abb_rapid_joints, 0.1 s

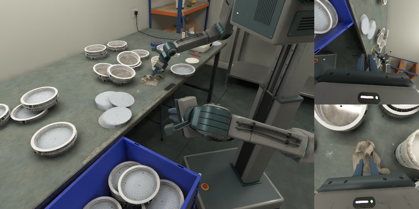R joints -21 38 104 13 -58 -133, 411 -502 810, 43 -26 -86, -50 -86 0, 18. L joints -3 22 115 75 -80 -151, 463 171 1003, 24 -83 -51, 10 -50 86, 12. Torso joints 880. Camera 607 657 1412, -15 -79 -59, -98 19 -1
T_ROB_R: MoveAbsJ [-21.5,37.6,104.1,13.0,-57.5,-132.8], vmax, fine, tool0;
T_ROB_R: g_MoveTo 18.3;
T_ROB_L: MoveAbsJ [-2.6,22.1,115.3,75.4,-80.2,-150.9], vmax, fine, tool0;
T_ROB_L: g_MoveTo 12.4;
Set_torso [880.4];

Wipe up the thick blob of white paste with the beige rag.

T_ROB_R: MoveAbsJ [-23.8,30.9,111.4,0.1,-63.2,-124.7], vmax, fine, tool0;
T_ROB_L: MoveAbsJ [-2.7,22.2,115.3,75.5,-80.1,-150.9], vmax, fine, tool0;
